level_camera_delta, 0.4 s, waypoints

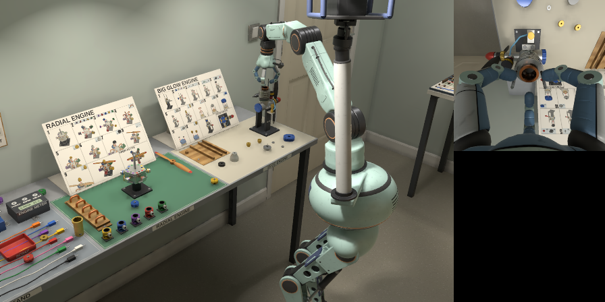R 197 822 2191, 0 100 1, -96 0 -27, 45, tips 0 -31 133, 26 15 132, -26 15 133. Base. Camera 1871, 1 48 88, 100 -2 0

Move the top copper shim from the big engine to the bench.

R500521501501500500499t500500500i500500500m500500500 B500500500
